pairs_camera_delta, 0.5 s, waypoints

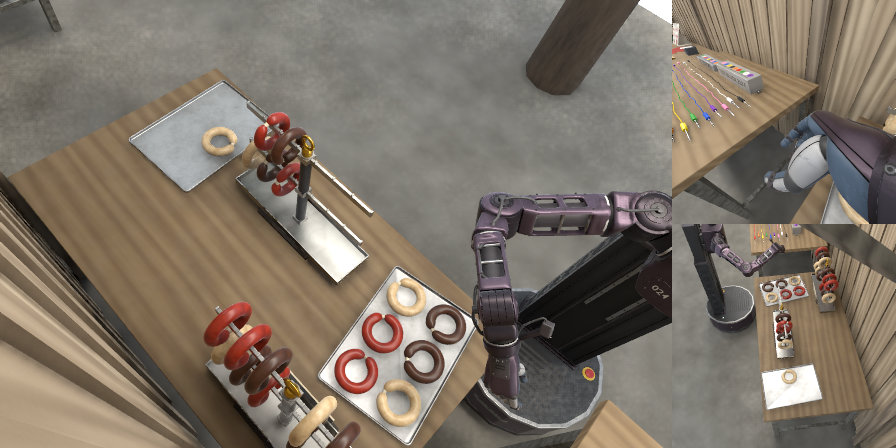R 360 328 932, 53 53 66, -36 84 -40, 24, tips 13 14 104, 13 64 105, 6 37 62, -8 34 55, -18 33 49. Base. Camera 1158, 12 -50 -86

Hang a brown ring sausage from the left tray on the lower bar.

position x=-35 y=-23 z=+48 rotation rx=-2.3 ry=-28.4 rz=+9.5 thumb thumb_x=+0 thumb_y=+0 thumb_z=+0 middle middle_x=+0 middle_y=+0 middle_z=-1 ring ring_x=+0 ring_y=+0 ring_z=+0 little little_x=+0 little_y=+0 little_z=+0 | base forward=+0 left=+0 turn_left=+0.0
